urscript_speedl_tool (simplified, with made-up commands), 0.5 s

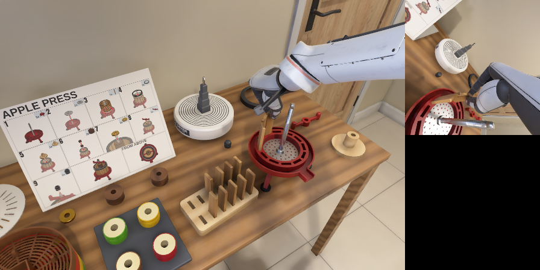R 202 528 658, 30 93 20, -46 -4 89, 0, tips 21 54 176, 23 77 179, 9 64 89, -14 61 79, -31 60 72. Base. Camera 711, 0 69 72, 100 0 0

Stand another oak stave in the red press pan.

speedl(in_tool([0.002, -0.001, 0.008, 0.00, 0.00, 0.00]), a=5)
rq_move(255)
set_thumb([-0.007, -0.038, 0.011])
set_index([-0.005, 0.040, 0.014])
set_middle([0.000, 0.000, 0.000])
set_ring([0.000, 0.000, 0.000])
set_little([0.000, 0.000, 0.000])
set_base([0.000, 0.000, 0.000])
